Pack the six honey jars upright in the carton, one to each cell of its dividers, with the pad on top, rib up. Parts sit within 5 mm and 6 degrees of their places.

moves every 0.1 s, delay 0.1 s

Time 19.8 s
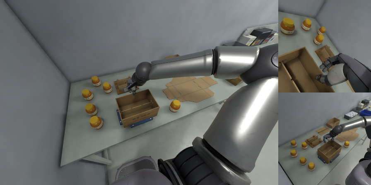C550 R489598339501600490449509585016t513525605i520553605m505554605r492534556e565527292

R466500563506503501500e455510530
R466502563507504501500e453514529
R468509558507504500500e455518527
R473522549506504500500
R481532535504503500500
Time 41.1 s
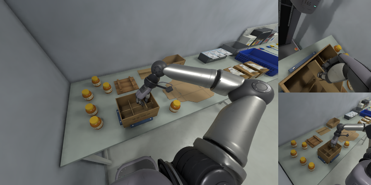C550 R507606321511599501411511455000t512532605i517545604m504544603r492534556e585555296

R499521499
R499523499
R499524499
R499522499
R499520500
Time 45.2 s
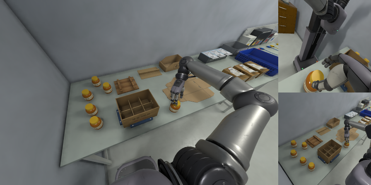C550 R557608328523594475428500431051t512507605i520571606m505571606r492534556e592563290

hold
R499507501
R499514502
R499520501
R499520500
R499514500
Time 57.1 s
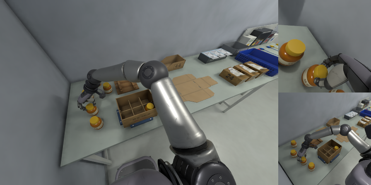C550 R429616321500600500412500452033t513516604i520562605m505563605r492534553e512547307

R500465499r500500498
R500449499r500500498
R502438499500501500500t501521494r500500498
R507433498500502500500t502524493i498487497m499488496r500500498
R519439497500503500500t502527492i498486497m499487496r500501498
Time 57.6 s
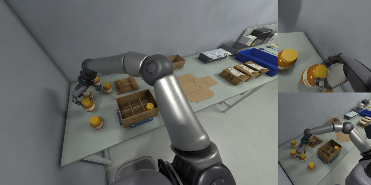C550 R430600321500600500412500453034t513516604i520562605m505563605r492534550e514541304

R535449495500503500500t502528491m500486496
R550466494500503500500r500501499
R561481493500503500500i498485496r500501499
R566493493500503500500
R568500492
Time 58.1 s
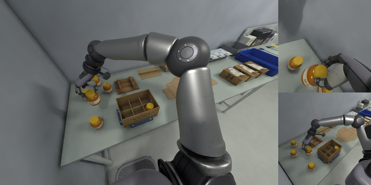C550 R446583320500600501410500457033t513517604i520562605m506563605r492535548e529529300

R567502492500502500500m499486495r500501499
R568502491500503499500
R567502491
R567502492500503499500
R566502492
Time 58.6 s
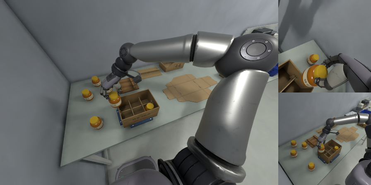C550 R474584317500600501408500460033t513516604i519562605m504563605r492536547e555525295

R566502493499503500500
R560502493e554521477
R549501494e546526483
R534501495500501499500e533523489
R518500498e518515495
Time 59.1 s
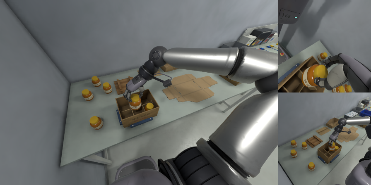C550 R498585315499600500407499463033t513516604i519562605m504563605r492536547e578532286

hold
hold
hold
hold
hold
R499511500e504510505
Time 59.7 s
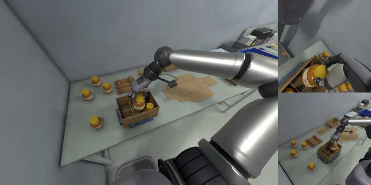C550 R501586314500600500407500463033t513516604i519562605m504563605r492536547e583536285

R499525501500500501500e506518509
R499538501
R499544500
R499544499500500501500
R499541498
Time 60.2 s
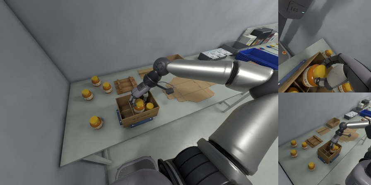C550 R501597315499600500407499463033t513516604i519562605m504563605r492536547e584541288

R499537499
R500533499
R499528499
R499521499
R499512499
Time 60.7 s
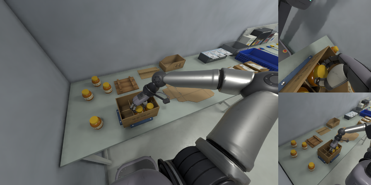C550 R501612315498600500407498463033t513516604i519562605m504563605r492536547e584545291

hold
hold
hold
R500500500
Rt500522494i499489497m501490497
Rt500507499i500496499m500496499
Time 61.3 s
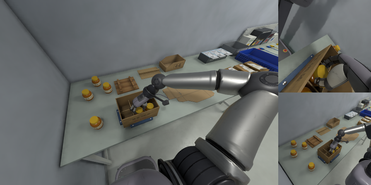C550 R501614315498600500407498463033t513516604i519562605m504563605r492536547e583545292

Rt500499500i500501500m500501500
Rt501498500i500502500m499502500
Rt500497500i500503500m500503500
Rt500497500i500503500m500503500
Rt500497500
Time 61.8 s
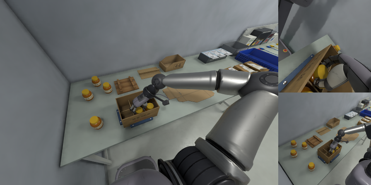C550 R501614315498600500407498464041t512513604i520566605m504567605r492536547e583546292

Rt500497500m500501500r500500501
R499498499t500499500m500499500r500499504
R499488499m501499500
R498475500r500499504
R494459503t500501500r500499504
R489452509501502500500r500499504
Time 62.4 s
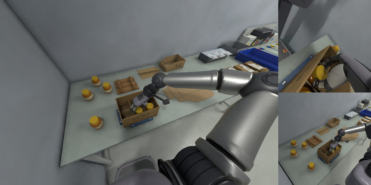C550 R501612315498600500407498463043t512511604i520567605m505567605r492535551e584545291

R476459520503503501500r500499503
R463474531505504501500
R454489539507505502500r500500501
R449497543508506502500
R448499544508506502500
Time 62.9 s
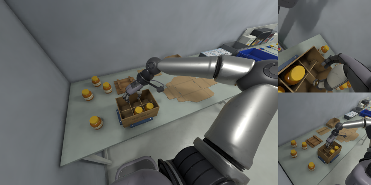C550 R491598323497600505406499467042t512512604i520567605m505567605r492534555e575537294

R448500544508506502500
R448500544508506502500
R448501545508506502500
R448501545509506502500
R448501544509506502500
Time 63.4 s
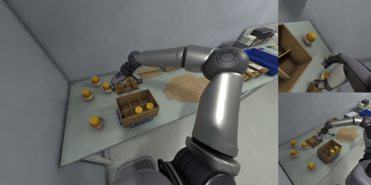C550 R471598342496599515403500475042t512512604i520567605m505567605r492534555e554535304

R448500544509506502500
R449502543508506502500
R453510540508506501500
R459519535507506501500
R472527525506506501500
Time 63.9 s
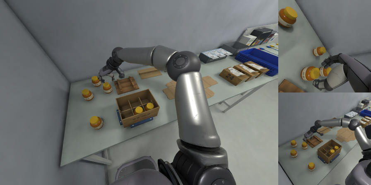C550 R450598360495597526402500483042t512512604i520567605m505567605r492534555e531542309

R484529515504505500500
R494521506
R498511501501502500500
hold
hold
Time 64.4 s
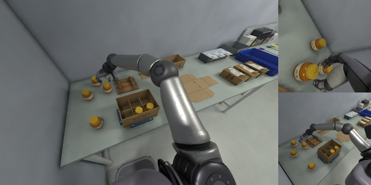C550 R443608366497595531401500489042t512512604i520567605m505567605r492534555e522549311

hold
hold
R500507498t500496500i500504500m500504500
R501514497
R501520497i500504500
R500520498
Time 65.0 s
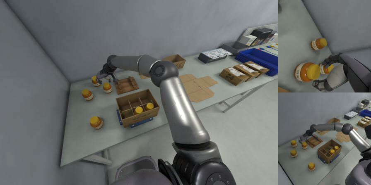C550 R443610366497595531401500489047t512509604i520569605m505570605r492534555e522550311

R500514499
hold
hold
hold
hold
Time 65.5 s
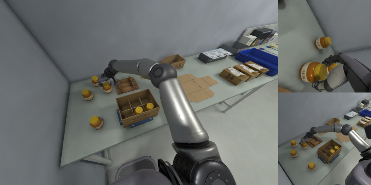C550 R443615366497595531401500489050t512508604i520571605m505571605r492534555e522552312

Rt500506500i500495500m500495500
hold
Ri500495500m500495500
Rt500504500i500495500m500495500
Rt500504500i500495500m500495500
Rt500504500i500495500m500495500
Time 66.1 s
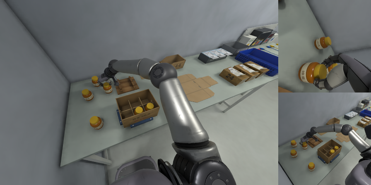C550 R443615366497595531401500489038t512514604i520565605m505565605r492534555e522552312

Rt501505500i500498500m500498500
Rt502517497i499493499m500493498r500500498
Rt503528492i499488498m499488496
Rt503530490i498486497m499486495r500500497
R499493498t503531489i498483496m499483494
R499482498r500500498
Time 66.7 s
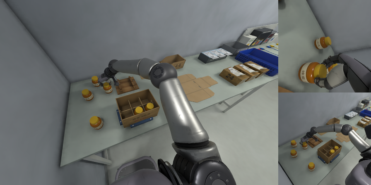C550 R443615366497595531401500489033t513517604i520564605m504563605r492534552e522552312

R499464499r500500498
R500448499r500500498
R502436497500501500500
R506432494t502530489r500500498
R516438486500502500500
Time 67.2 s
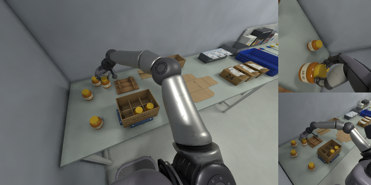C550 R443599366497595531401500489033t513517604i520563605m504563605r492534550e523546310

R531451477500502500500e538462484
R544468468500503500500r500501498e553462481
R552483463
R555494460500502500500
R556500459500502500500
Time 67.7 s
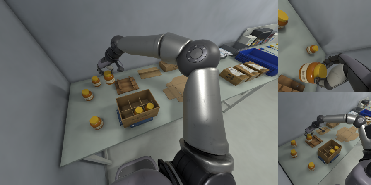C550 R458583356497595531400500493033t513517604i520563605m504563605r492535547e537531303

R556502458500502500500t501530490r500501499
R556503458500502500500
R556503458499502500500
R555503459499502499500
R550502463499502499500
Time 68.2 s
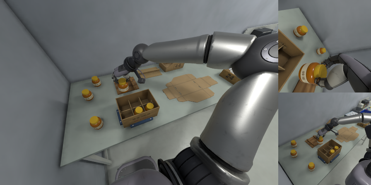C550 R481585340498595532400499496033t512517604i520563605m504563605r492536546e561524290

R541502469
R528501478500501499500
R515500488
hold
hold
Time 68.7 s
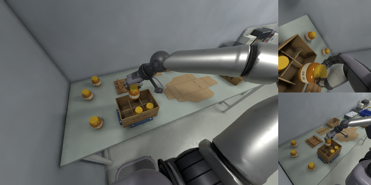C550 R494585330499595531400500497033t511517604i520563605m504563605r492536546e576525279

hold
hold
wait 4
R499512500498500500500
R499525501497500501500
R499539501
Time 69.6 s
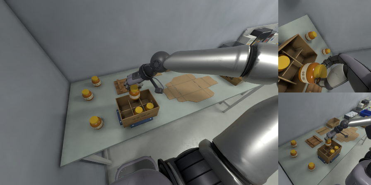C550 R495587330499595530400500498033t511517604i520563605m504563605r492536546e577525279

R499545501498500501500
R499545500499500500500
R499542499
R499538499
R499534499
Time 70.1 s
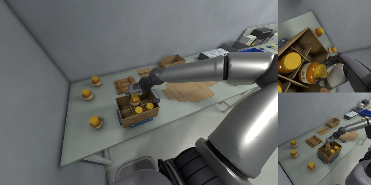C550 R495606331499596528400499498033t511517604i520563605m504563605r492536546e573528287

R499528498
R499521498
R499512498
hold
hold
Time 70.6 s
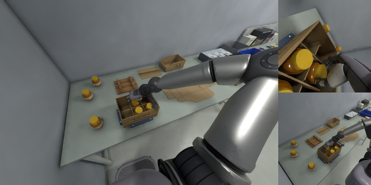C550 R494615331498596528400499498033t511517604i520563605m504563605r492536546e570529290

hold
R500500500
hold
R500501500t502516497i499491499m501491498
Rt500499500i500499500m500499500
Rt500499500i500502500m500501500
Rt500498500i500503500m499503500
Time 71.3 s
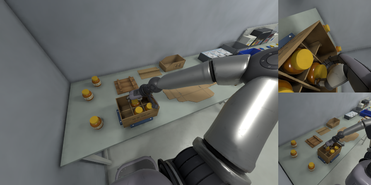C550 R495615331498596528400499498035t511516605i520563606m505563605r492536546e571529291

Rt500498500i500504500m500504500
Rt501495500i500504500m500504500r500499502
Rt501496500m501503500r500498505
Rt502498500i500499500m501500500r500498505
R499492499t501501500r500499505
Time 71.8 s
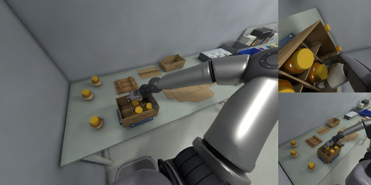C550 R495615331499596528400499498045t511511605i520568606m504568606r492535548e570530291

R499480500t501501500r500500504
R495465498499500500500m500499500r500500504
R490452495497501500500
R477453488492502500500
R460466479487503500500
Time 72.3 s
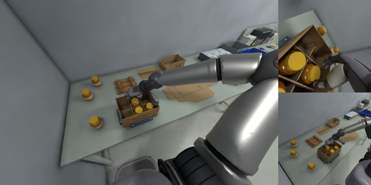C550 R494606330499596527400499498043t512511605i520566606m505567606r492534555e572528287

R446483473482504500500
R439495469479505500500
R436499468478505500500
R437500467478505501500
R437500467479505502500
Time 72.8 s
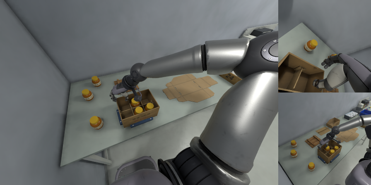C550 R475598320500600504400500504043t512511605i520566606m505567606r492534556e558523290

R437501467479505502500
R439506469479505502500
R444514471481505502500
R456523477485505503500
R471529485490505502500
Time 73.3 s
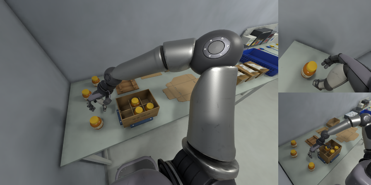C550 R450599306498597475401501511043t512511605i520566606m505567606r492534556e538525298

R485526492
R494517496498502501500
hold
hold
hold
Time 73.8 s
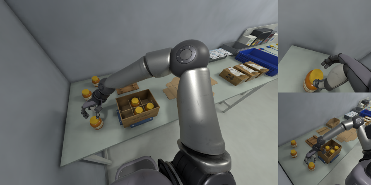C550 R442608301495594466401500515043t512511605i520566606m505567606r492534556e531531303

hold
R501507499t500496500i500505500m500504500
R501514498
R501520498
R500520499
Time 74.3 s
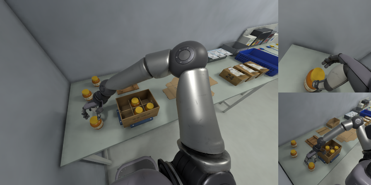C550 R443612301495594466401500515050t512508605i520571606m505570606r492534556e530533304

R500515500
hold
hold
R499500499
hold
hold
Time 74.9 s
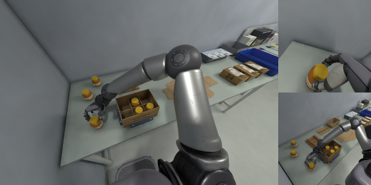C550 R443616301495594466401500515051t512508605i520571606m505571606r492534556e529535305

Rt500505500i500496500m500495500
R500499499
Rt500505500i500496500m500495500
Rt500504500i500495500m500494500
Rt500504500i500495500
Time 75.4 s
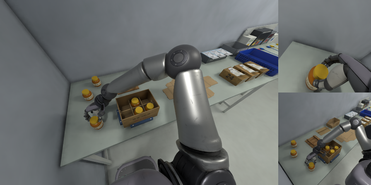C550 R443616301495594466401500515042t512512605i520568606m505566606r492534556e529535305

Rt500504500i500495500m500500499
Rt500499500i500494500
Rt501505499i500497499m500496499
Rt501517496i499491498m500490498r500500498
Rt502519496m500489498
